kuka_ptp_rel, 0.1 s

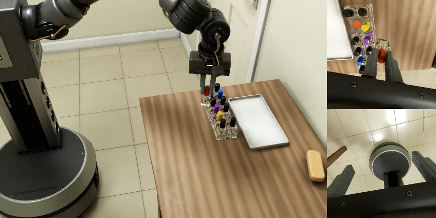R joints 143 -7 -129 87 -45 54 -172, 501 0 185, 0 0 -100, 0 -100 0, 110. L joints -27 136 -15 70 -54 54 77, 417 705 138, 0 -1 -100, -29 -96 0, 14. Torso joints 559. Camera 1128 455 789, -70 12 -70, 18 98 -2

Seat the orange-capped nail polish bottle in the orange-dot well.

R: PTP_REL {A1 0.03, A2 0.06, A3 0.04, A4 0.10, A5 0.00, A6 -0.05, A7 0.04}
L: PTP_REL {A1 -5.53, A2 0.40, A3 -0.75, A4 -7.48, A5 0.77, A6 5.28, A7 1.81}
L: GRIP(0.0)
